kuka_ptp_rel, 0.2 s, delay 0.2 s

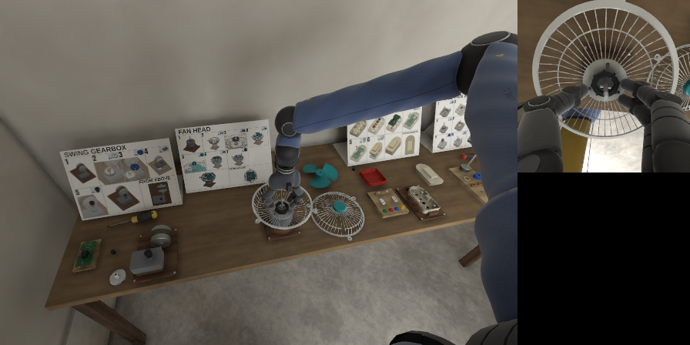R joints 95 42 -120 110 -64 -6 -117, 686 -244 148, 1 0 -100, 5 -100 0, 53, tips 0 -38 176, 15 37 178, -15 37 178. Torso joints 897. Base. Camera 137 -26 895, 69 -16 -71, -23 -97 0

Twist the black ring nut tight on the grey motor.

PTP_REL {A1 1.13, A2 0.26, A3 0.64, A4 0.59, A5 -1.10, A6 0.99, A7 0.38}
GRIP(60.5)
